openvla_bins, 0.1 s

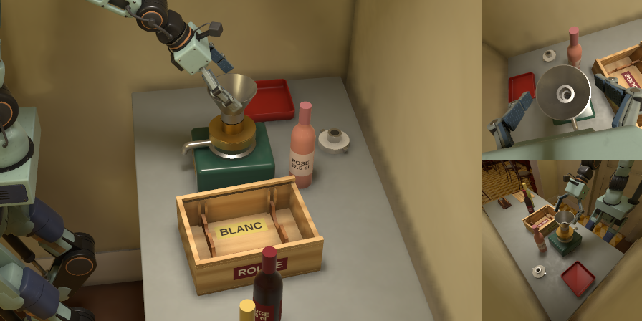R -16 -165 1845, 61 53 60, 14 67 -73, 138. Base. Camera 1373, 1 -74 -67

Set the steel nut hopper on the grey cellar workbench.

128 129 129 128 128 128 254 128 128 128
